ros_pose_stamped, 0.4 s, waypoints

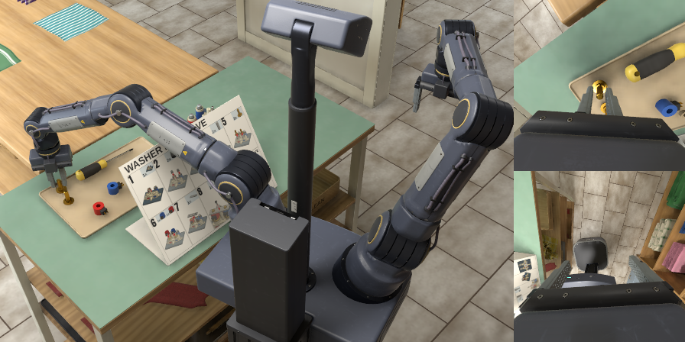R 418 -152 364, 0 0 -100, 0 -100 0, 110. L -14 805 43, 0 0 -100, 66 -75 0, 22. Base. Camera -909 -441 1383, 62 39 -68, 51 -86 -2
right_pose: {position: {x: 0.4178, y: -0.1520, z: 0.3641}, orientation: {x: 1.000, y: 0.000, z: -0.001, w: 0.001}}
right_gripper: {position: 0.1100}
left_pose: {position: {x: -0.0144, y: 0.8054, z: 0.0430}, orientation: {x: -0.936, y: -0.351, z: 0.001, w: 0.002}}
left_gripper: {position: 0.0223}
base: {forward: 0.0000, left: 0.0000, turn_left: 0.000}

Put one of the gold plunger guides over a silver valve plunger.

right_pose: {position: {x: 0.4178, y: -0.1520, z: 0.3642}, orientation: {x: 1.000, y: 0.000, z: -0.001, w: 0.000}}
left_pose: {position: {x: -0.0143, y: 0.8047, z: 0.0463}, orientation: {x: -0.936, y: -0.351, z: 0.000, w: 0.002}}
left_gripper: {position: 0.0000}
base: {forward: 0.0000, left: 0.0001, turn_left: 0.000}
